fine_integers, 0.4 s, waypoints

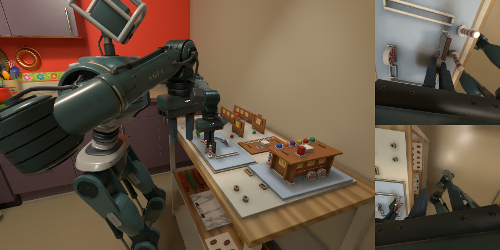R 310 -301 223, 0 0 -100, -76 -65 0, 40. L 412 -6 48, 0 0 -100, -94 -34 0, 8. Base. Camera 336 -751 446, -2 92 -38, 100 2 0
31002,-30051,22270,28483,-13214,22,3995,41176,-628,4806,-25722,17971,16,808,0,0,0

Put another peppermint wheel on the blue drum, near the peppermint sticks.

31012,-30049,22261,28483,-13212,17,3995,41175,-627,4708,-25719,17973,0,2308,1,-14,0
